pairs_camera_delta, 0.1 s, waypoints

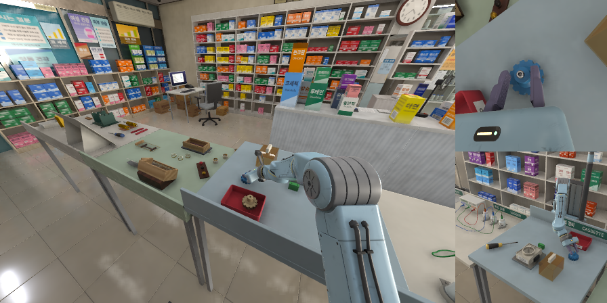R 117 108 782, -49 14 86, 80 -32 51, 36. Base. Camera 552, 0 -85 -53

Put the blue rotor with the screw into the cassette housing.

position x=-2 y=+2 z=+0 rotation rx=+0.3 ry=-0.2 rz=+0.3 grip=-8 | base forward=+0 left=+1 turn_left=+0.0
